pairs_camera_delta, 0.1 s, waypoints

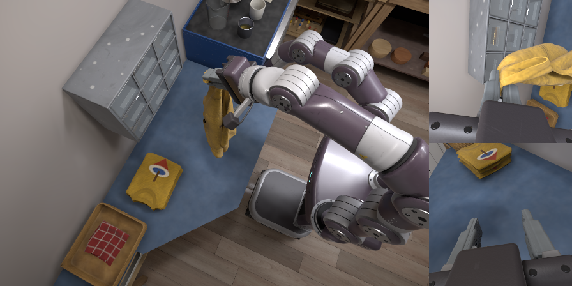R 68 -173 1128, -73 63 28, -57 -78 27, 59. L -8 -155 562, -63 -30 72, 50 55 67, 7. Base. Camera 1957, 0 -33 -94

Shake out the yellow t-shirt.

R: position x=+0 y=-1 z=-18 rotation rx=-0.1 ry=-0.5 rz=-1.5 | L: position x=+11 y=+9 z=+4 rotation rx=+0.1 ry=-0.2 rz=-0.4 grip=-2 | base forward=+0 left=-1 turn_left=+0.0
